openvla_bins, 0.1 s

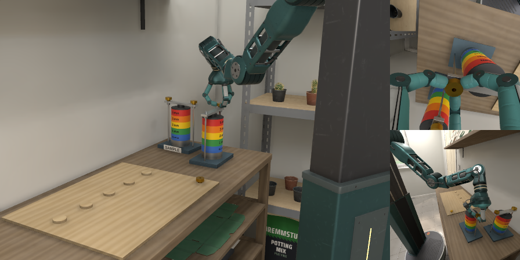R 98 -89 1591, -2 97 25, -70 17 -69, 23, tips 0 -21 135, 16 9 135, -17 10 135. Base. Camera 509, 2 -97 -25

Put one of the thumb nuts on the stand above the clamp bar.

128 128 129 126 142 133 14 128 128 128 128 128 128 128 128 128 128 128 128
